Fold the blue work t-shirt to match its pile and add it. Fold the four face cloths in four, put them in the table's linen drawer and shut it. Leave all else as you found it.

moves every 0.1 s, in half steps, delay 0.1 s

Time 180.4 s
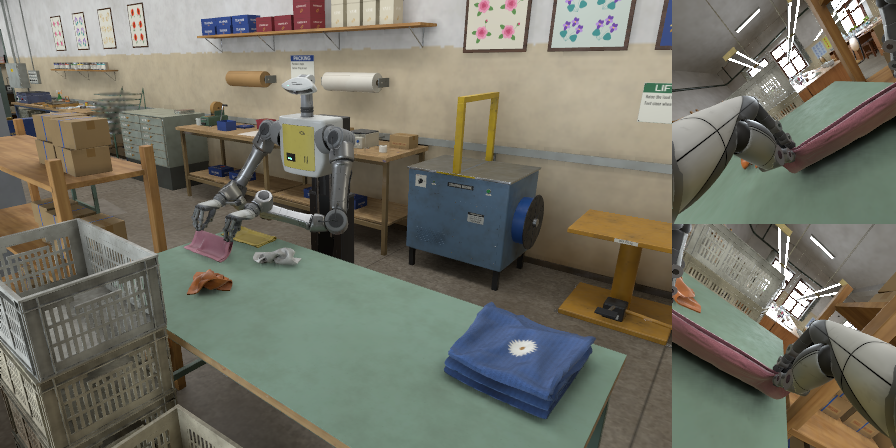C520 R344683750467587462443450435001t517539635i525557636m509557637r489551631e362674871 L382683717467587463557550565000t517460635i525445636m508444637r489448632e499677749

R526526530t504534485 L526526530t504465484
R526526530t504534485 L526524530t504465484
R526528530t504534485e518508530 L528526529t504465484e529508517
R524526527t504534485e514506528 L527526527t504465484e527506516
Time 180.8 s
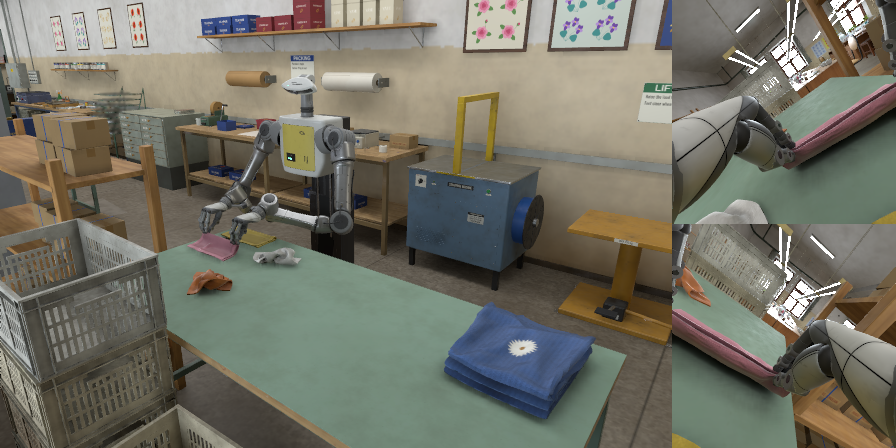C520 R350689757467587462443450435001t517539635i525557637m509557637r489551631e367677878 L388689724467587463557550565000t517460635i525445636m508444637r489448632e504680754

R521524524t504534485e514506525 L522526526t504465484e523506517
R518522521t504534485e514506522 L518524521t504465484
R516518518t504534485 L515518517t504465484
R512514514t504534485 L512512514t504465484
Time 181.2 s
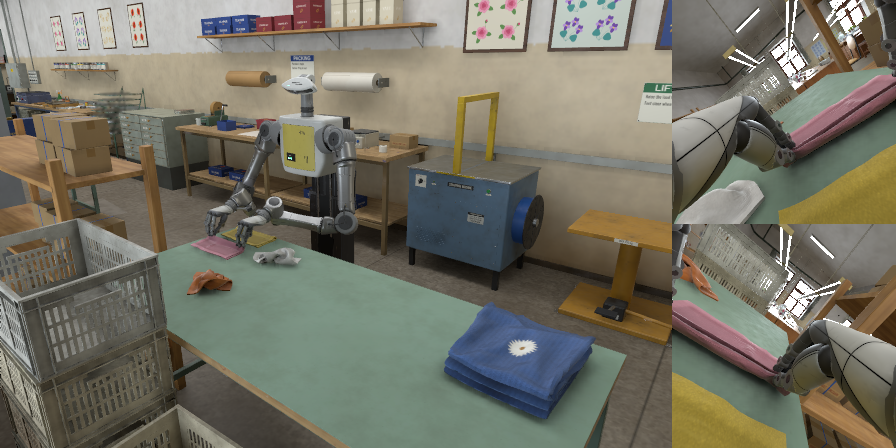C520 R354694762467587462443450435001t517539635i525557637m509557637r489551631e371678883 L392694729467587463557550565000t517460635i525445636m508444637r489448632e509681758

R508508509t504534485 L508508509t504465484
R504504505t504534485 Lt504465484
Rt504534485 L504502502t504465484
Rt504534485 Lt504465484
